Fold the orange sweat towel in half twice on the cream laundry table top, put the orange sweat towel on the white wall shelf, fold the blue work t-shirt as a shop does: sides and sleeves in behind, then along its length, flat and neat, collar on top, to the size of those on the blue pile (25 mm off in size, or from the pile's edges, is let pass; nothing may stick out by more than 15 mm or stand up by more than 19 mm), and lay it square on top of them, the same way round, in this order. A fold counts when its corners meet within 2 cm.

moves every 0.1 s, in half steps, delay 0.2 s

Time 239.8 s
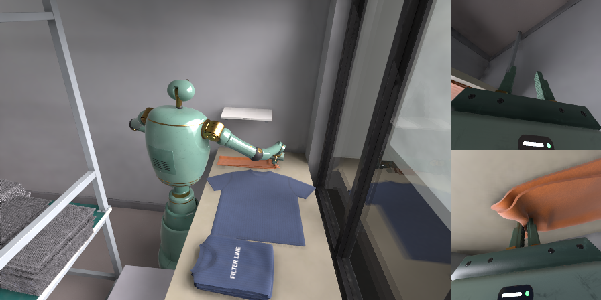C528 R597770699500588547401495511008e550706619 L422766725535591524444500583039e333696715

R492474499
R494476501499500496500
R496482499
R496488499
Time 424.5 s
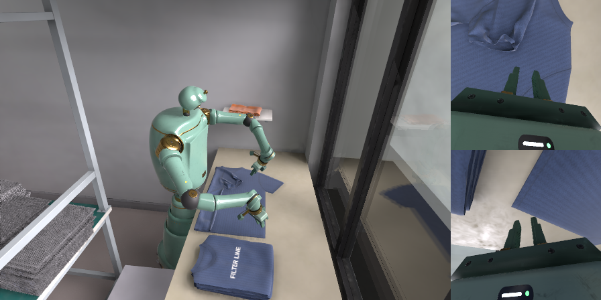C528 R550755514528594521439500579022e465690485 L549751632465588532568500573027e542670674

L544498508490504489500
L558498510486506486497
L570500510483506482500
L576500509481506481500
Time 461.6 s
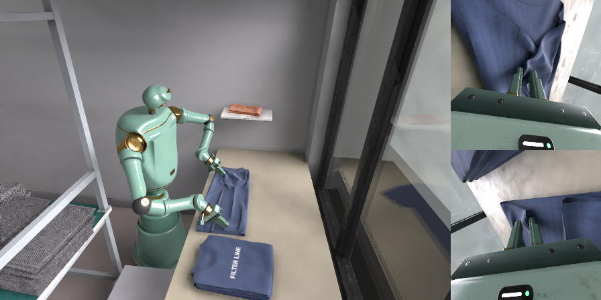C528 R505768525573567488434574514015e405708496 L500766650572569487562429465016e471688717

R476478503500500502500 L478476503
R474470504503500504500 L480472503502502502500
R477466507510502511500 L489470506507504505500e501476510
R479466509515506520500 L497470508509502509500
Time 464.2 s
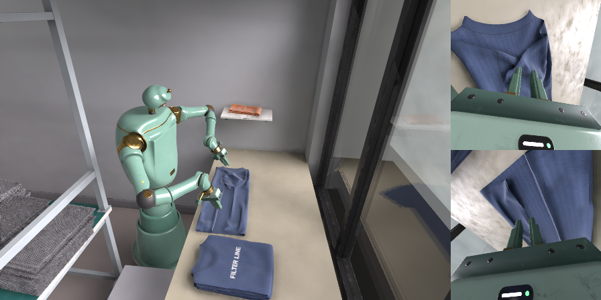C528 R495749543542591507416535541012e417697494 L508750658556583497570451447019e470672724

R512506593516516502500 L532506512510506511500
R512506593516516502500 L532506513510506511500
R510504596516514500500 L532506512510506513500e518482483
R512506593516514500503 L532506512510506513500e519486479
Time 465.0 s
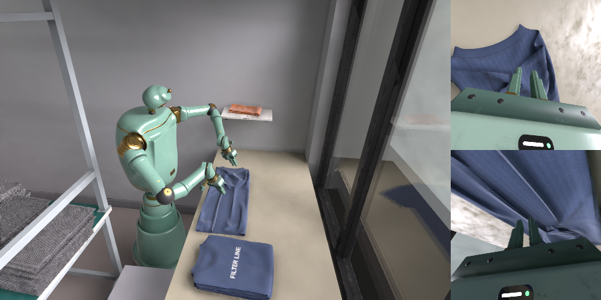C528 R500752583543588519427522565004e432708518 L522754663541591507571473435019e477667717

R510504594516516500500 L532504512510506511500
R512504593516516500495 L532504512512506510503
R512504593516514500500 L532504512512506510500
R511506591516514500500 L530506512510506513500
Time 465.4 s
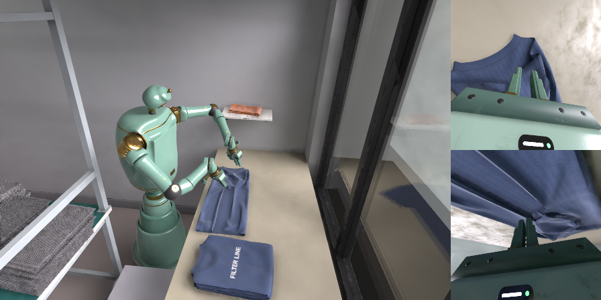C528 R503753604545586524435513575000e436712534 L530755666533594512570484430019e480667712

R510504583514512500500 L528506512510506511500
R508502572512512500500 L526504510509506509500
R506502554510510501500 L517502508507504507500
R505500536508506499500 L511500504505502503500
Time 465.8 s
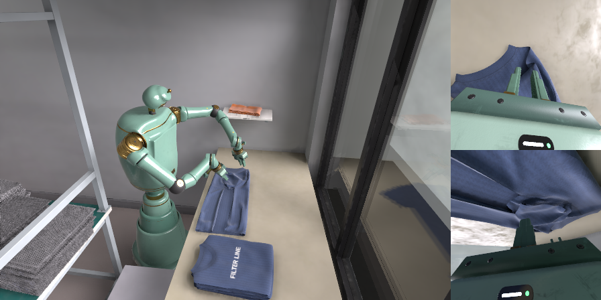C528 R505754623547583529443504582000e438714549 L536757668526595518567496426022e483667707

R503500518 L506498501
hold
L500498500500500500500
hold
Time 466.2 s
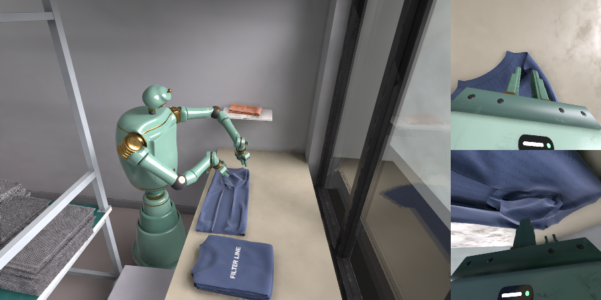C528 R506755630548582531447500585000e438714554 L538757669523595521566500425022e484668705

hold
R503500504 L502502502
R505502509 L505504503
R510506515 L507508507
R513508520 L509512507
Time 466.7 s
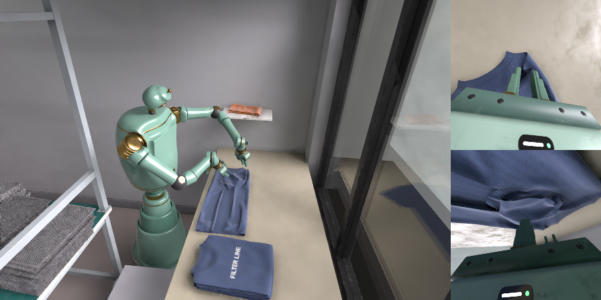C528 R507755630549582531446500584000e438714555 L539757669523595521566500425022e484668705

R515512522 L511516508
R515514522 L511518506500500500497
R512516516 L509518507
R510520511 L507520505
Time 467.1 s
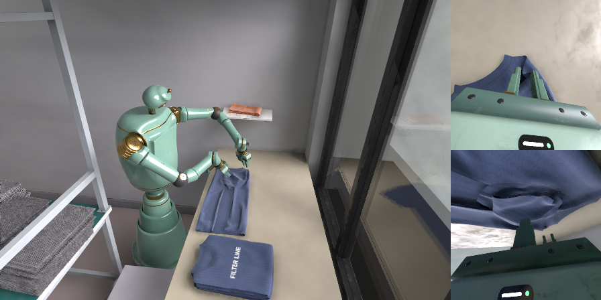C528 R510757634548582531446500584000e440712561 L541761671523595521566500425022e485670703

R505522509 L505520505
R503524508 L505520503
R503524504 L503520504
R502522502 L502518502
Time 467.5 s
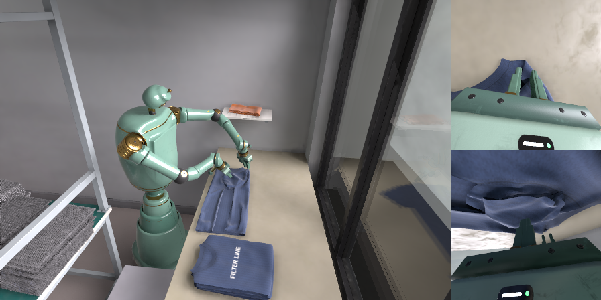C528 R512762637548582531446500584000e439711565 L543765672523595521566500425019e485673702

R500518500 L500514502
R498512500 L500508500
R498506500
L498500500
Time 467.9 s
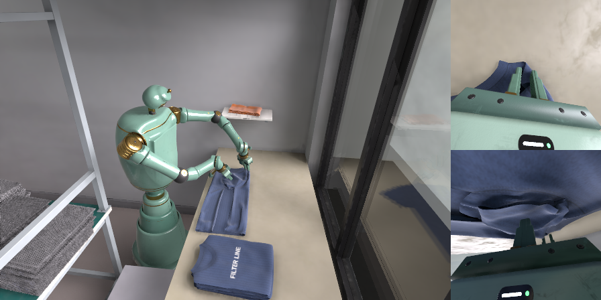C528 R513767637548582531446500584000e439712566 L543769673523595521566500425019e485675700

hold
hold
hold
R500502500
R500504500
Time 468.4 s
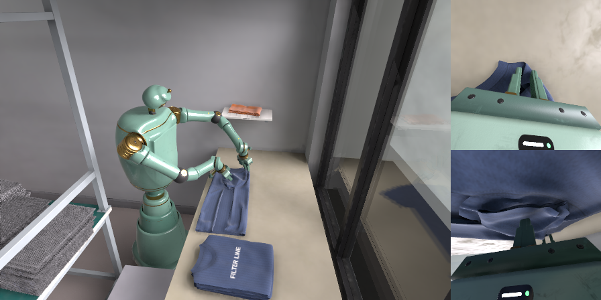C528 R512767637549582531446500584000e439712566 L543769673523595521566500425019e485676701

R498504500
R498504500
R500504500
R500504500
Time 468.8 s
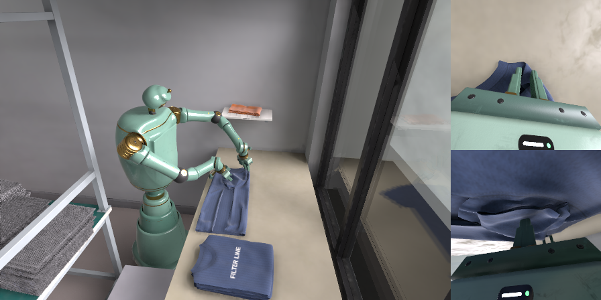C528 R512768637549582531446500584000e439712567 L543769673523595521566500425019e485675701

R498504500
R498506500
hold
hold
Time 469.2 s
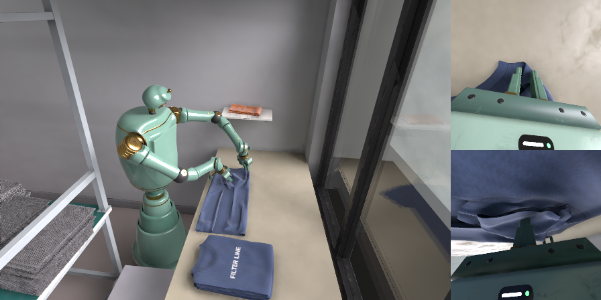C528 R513770638549582531446500584000e438712567 L543769673523595521566500425019e485675701

L500500500
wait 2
L500500500
R500502498 L500502500
L498504500
R500502500 L498504500
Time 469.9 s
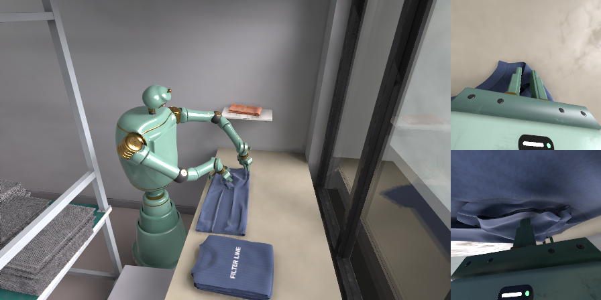C528 R513770638549582531446500584000e438712567 L543770673523595521566500425019e485676700

hold
hold
L500500500
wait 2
L500500500
L500502500
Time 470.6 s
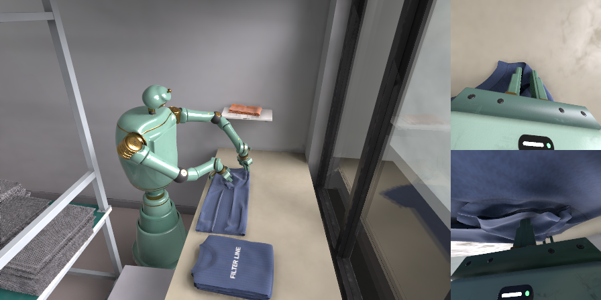C528 R513770638549582531446500584000e438712567 L543770673523595521566500425019e485676700

hold
L500502500500500500497
L500504500
L500502498
L500502498500500500497
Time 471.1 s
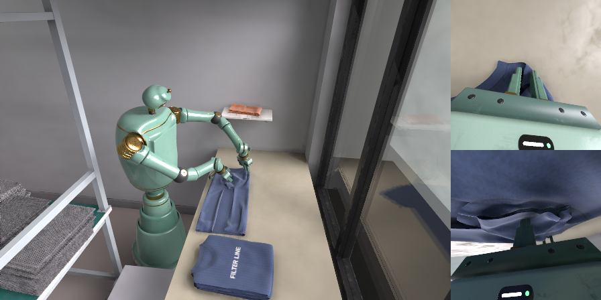C528 R513770638549582531446500584000e438712567 L543771672523595520566500425016e485677700

hold
L500502500
L500502500500500500497
hold
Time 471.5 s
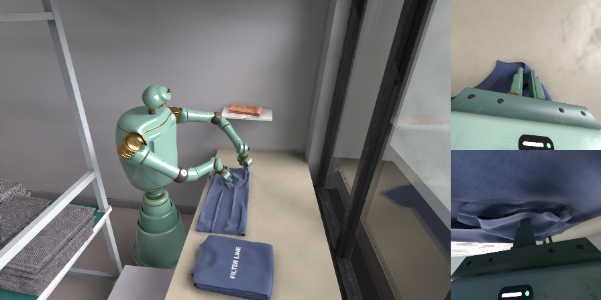C528 R513770638549582531446500584000e438712567 L543771672523595520566500425013e485677700

L500502500500500500497
hold
L502502498502500500497
hold
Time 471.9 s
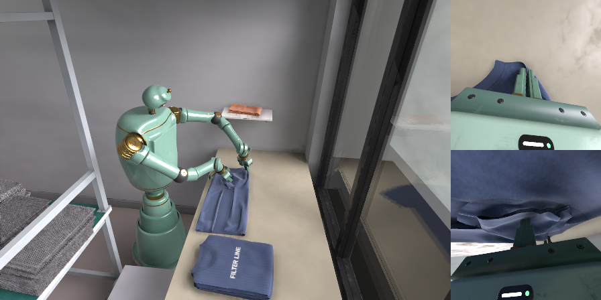C528 R513770638549582531446500584000e438712567 L544771672523595520566499425005e485677700

hold
hold
L502504498
L502502498
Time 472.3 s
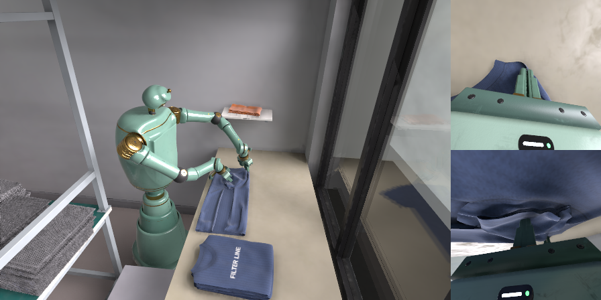C528 R513770638549582531446500584000e438712567 L544771672524595521566500425002e486677699

hold
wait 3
L500500502
L500496502498498500500
L502490502498496500500
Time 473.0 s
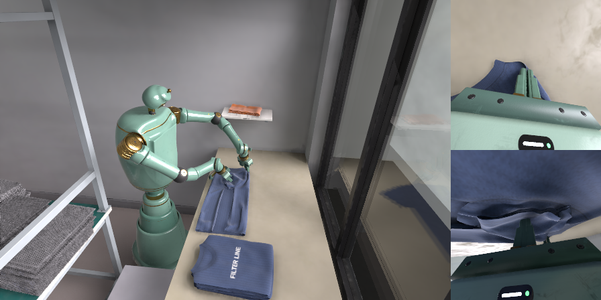C528 R513770638549582531446500584000e438712567 L544771672524595521566500425002e486677699

L503486504500494502500
L505486503500494502500
L507488503498492500500
L509490505498486500500
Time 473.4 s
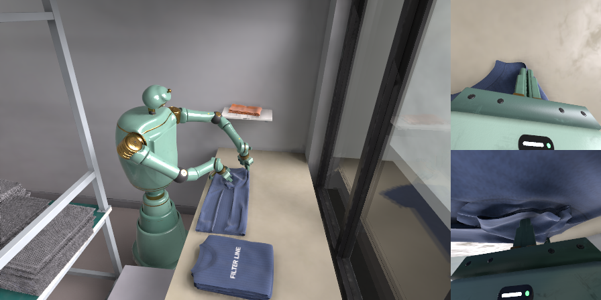C528 R513770638549582531446500584000e438712567 L545768672522595521569500428002e486676699

L511492506500482500500
L515496504500480502500
L517498504498478502500
L516500502496478503500
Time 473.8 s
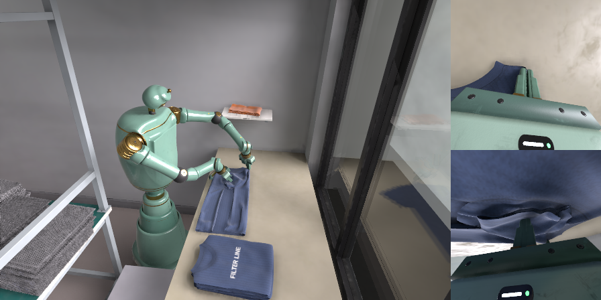C528 R513770638549582531446500584000e438712567 L547767673519596523577500437002e487676697

L515502504496478501500
L514506502498476500500
L512508502498476500500
L508510501496482499500
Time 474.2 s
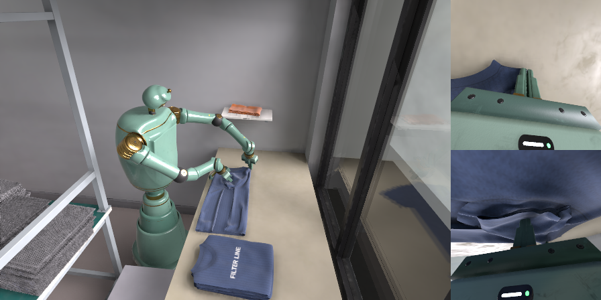C528 R513770638549582531446500584000e438712567 L551768674512596523588500453002e488679691

R498502500 L506510501495488495500
L504508501497492492500
L502506500499496494500
L500504500
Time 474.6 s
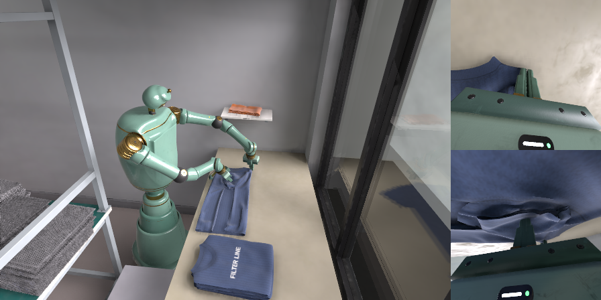C528 R512770638549582531446500584000e438712567 L552770674513597522592496460002e488681689

hold
hold
hold
hold
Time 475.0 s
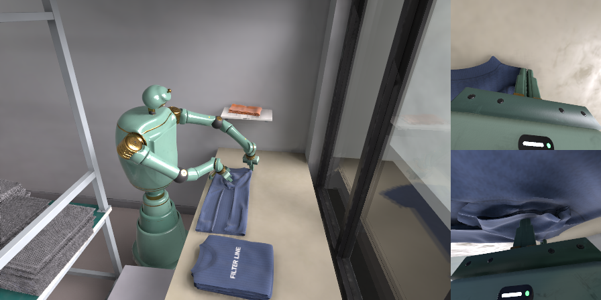C528 R512770638549582531446500584000e438712567 L552770674514597522592495461002e488681690

L500500500500498500511
hold
hold
hold
hold
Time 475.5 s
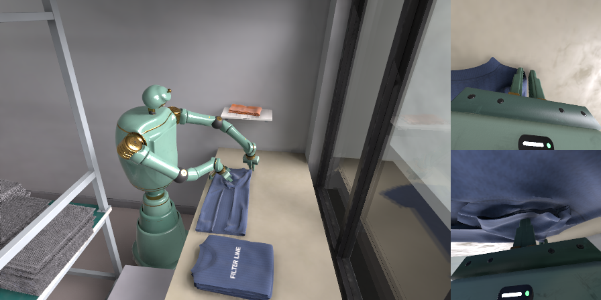C528 R512770638549582531446500584000e438712567 L552771674514597522592495462013e488681689

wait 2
R496484499 L500484500
R493464495 L500466500500502500503
R493450491498496502500 L498454500500504500500
R491446483496490503510 L495452497500508500504e501464522
R495450466495482505507 L490452487500514502500
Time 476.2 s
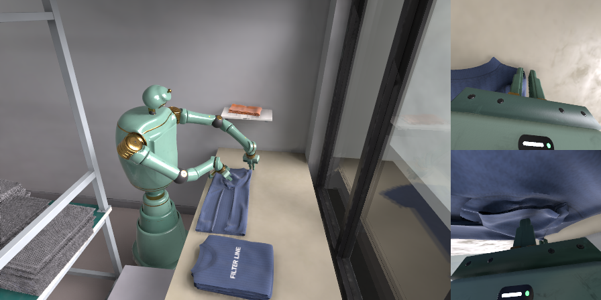C528 R512765637548582531446500584000e439712564 L552766674514597522592495461016e488677693

R498454448493476507500 L484456476501520504500
R500460431491472509500 L479460465501524504500
R502464419491470509505 L472464458501524504503
R505470410491470509500 L464470449501524504500
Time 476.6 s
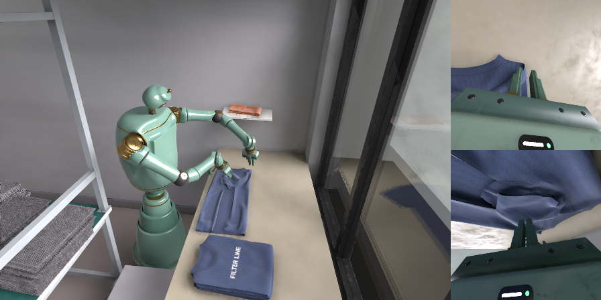C528 R511755628540585533435501576004e442709553 L550756670516597520586496450017e488670697

R505476406491470509500 L464474445501524504500
R505480406489470510500 L463478443501524504500
R505482408489472508504 L464480445500522502503e504480489
R506488416491472505500 L464486447500522502500
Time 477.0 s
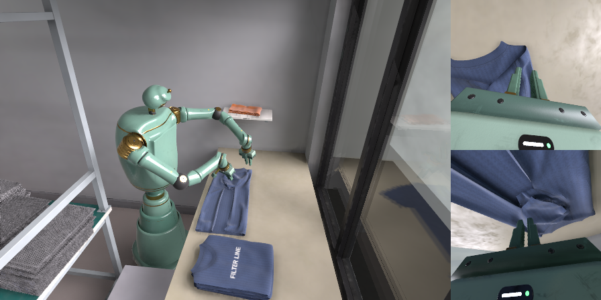C528 R512749609527590535420501559008e444704539 L543750659517597518576499435020e488666697

R505492424490472501500 L466488450500524502500
R504496433488472498500 L469492452500524502500
R507494434485474494503 L471492452500524502500
R507496434485474492500 L471490452500524500500
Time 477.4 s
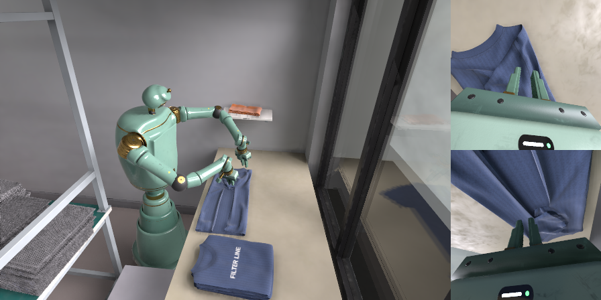C528 R513747591518593532409503541012e444700531 L535747648519597515563500422023e489664695

R505496435487474492500 L469490452500524500503
R505496439487474492500 L469492452500524500500
R505496439487474492504 L468494450500524500500
R505496439487474492500 L470494450500524500500
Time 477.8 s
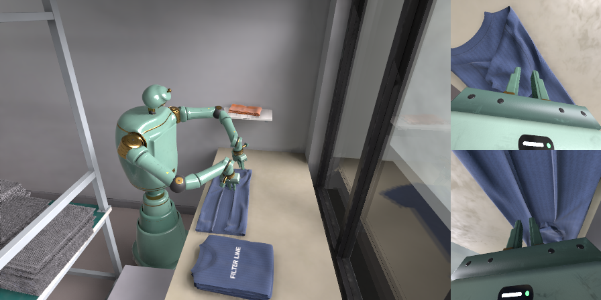C528 R514746577517595526403512521015e443698525 L529745637521597512548500412026e490663691

R505496441487474492500 L468492450500524500500
R506496443487474492500 L468492450498524500500
R506496443487474492503 L468494450498524500504
R506496445487474492500 L468496448500522500500
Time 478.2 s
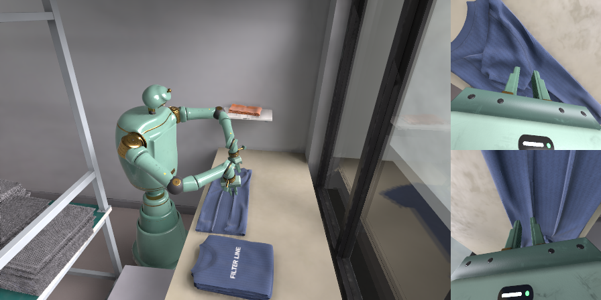C528 R515746564518596520402519500019e441696520 L522744626523597508531500405026e491663687

R506498447487474492500 L468496448500522500500e507494465
R507498449487472492500 L468496448500524500500
R507498449487472492504 L468496448500524500500
R507496452487474492500 L466496446500524500500
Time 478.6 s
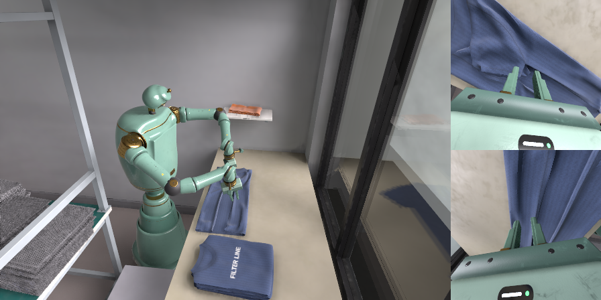C528 R517745552520597514405523478022e439696515 L516743615524597503514500401030e492662679

R506498455487476492500 L466496448500524500503
R506498459487478492500 L471498452500522500500
R505500467489480494500 L476498457500518500500
R502500475491484495500 L481498468498514500500
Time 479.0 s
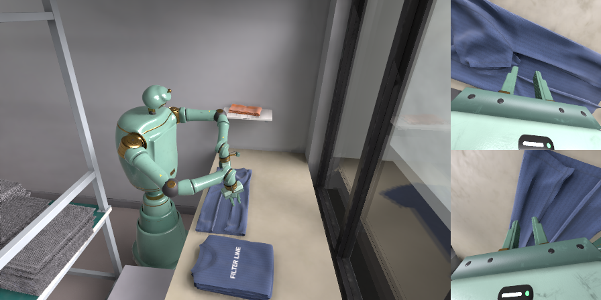C528 R519745542524597509413525457026e437695512 L509742603524597499496500400033e493663671

R502498484495488497500 L485498480498510500500
R501498494498494498500 L491500491
L497500496
hold
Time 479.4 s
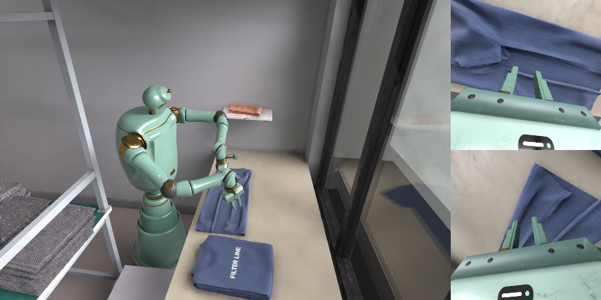C528 R519745537526596507419525446026e436694511 L505742597524597496487499401033e493664668

hold
R499500496498498498500 L493500491500504498500
R499502492496492499500 L487502482497508496500
R498506488496488499500 L481506468495514495500
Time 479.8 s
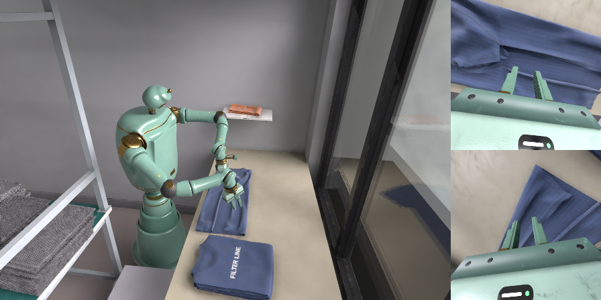C528 R520745537526596507420525446026e436694511 L505742597524597496486499401033e493664667

R500508486494484499503 L476508457495520493500
R501508482492480497500 L470510446495524491500
R503508479490478497500 L467510440492526489500
R503510477490478497500 L465512438490526489500
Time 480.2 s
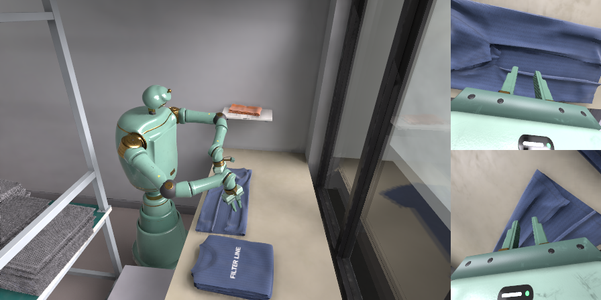C528 R520747533526596505427523435029e436695510 L500744587528595489472497404033e492667661

R503510479490478497500 L464512436490526489500
R503510477490478497500 L464512436492528487500
R503510477489478496500 L462510437492528487500
R501510478489478496500 L463510439490526489500
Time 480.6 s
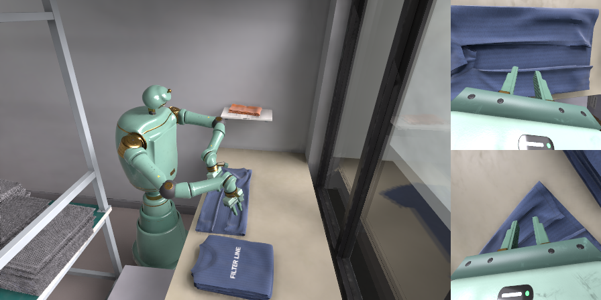C528 R521749529527596502438519424029e435695510 L493747575532592478455495411033e490672653

R501510480490476497500 L465510438490526489500
R503510479490476497500 L463512439492528489500
R503510479490478497500 L462512437492528487500
R503510477490478497500 L462512437490526487500
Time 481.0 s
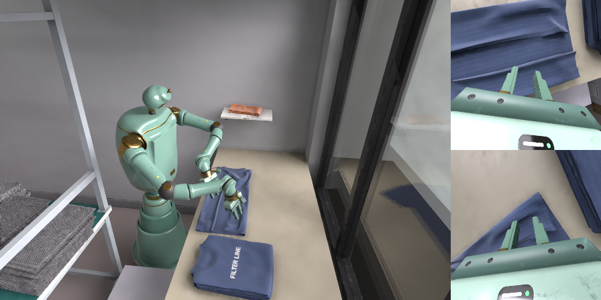C528 R521751524529596500453514413029e434695509 L485749562534588466438494422033e487677644

R503510479490476497500 L463510439490526489500
R503510479489478496500 L463510439492528489500
R501510480489478496500 L465510438492528489500
R501508482490480497500 L466510444493524491500
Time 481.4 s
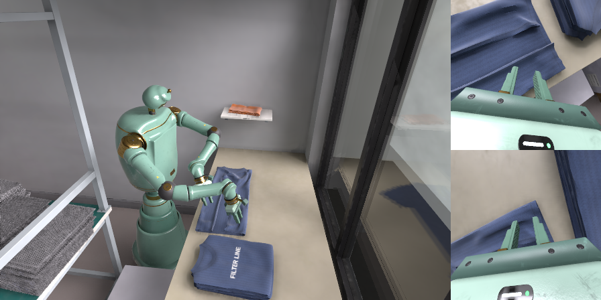C528 R522754520531595498469508405029e434696508 L477752548533583454423496436033e482681635

R502506484492482497500 L471508454493520491500
R502504488494486499500 L477506465493516493500
R501504492496492499500 L484504476495512495500
R502500498498496498500 L492500489
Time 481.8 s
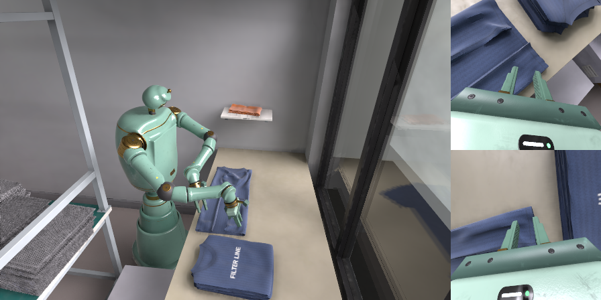C528 R523756516533594496484501401029e433696508 L470754536530578445413499451033e478684629

L497500496
hold
hold
hold
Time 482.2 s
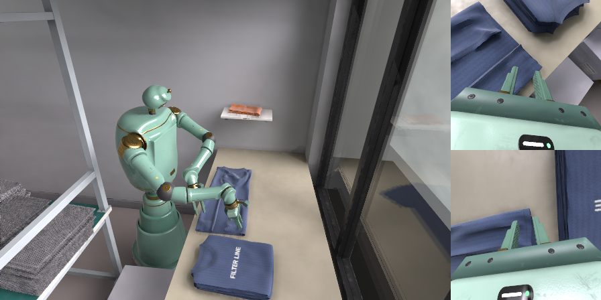C528 R523756515534594495487500401029e433696508 L468754534529576443411500454033e477685628

hold
hold
L500500502
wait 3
R500500500502500500503 L497500492
R504502499 L494500485
R506504499504500499500 L490504475502500498500
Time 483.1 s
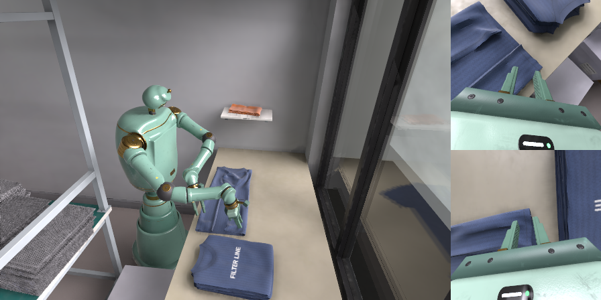C528 R523756515534594496487501401029e433696508 L468754533529576443411500454033e476685628

R508506497504500499500 L485508468501500496500
R510512497506500499500 L485512466503500493500
R510516499506500499500 L487516466503500493503e462528473
R508518501506500499500 L490520471503500493500e461542481
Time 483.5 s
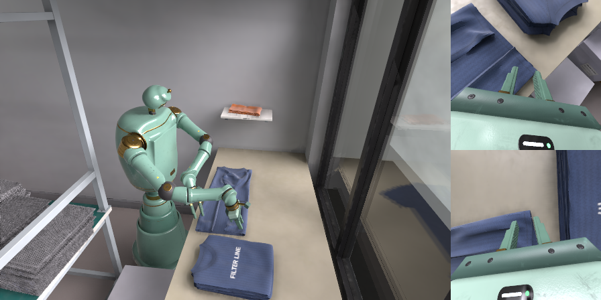C528 R525758514534594499487504401032e434696510 L466756527532577444411503454033e471686621

R506520499506500499500 L491522479501500494500e464542489
R504524501506500497500 L494526487501500496500e467540495
R500526502504500497500 L497528494501500496500e472536500
R500528500 L498528500e480528501
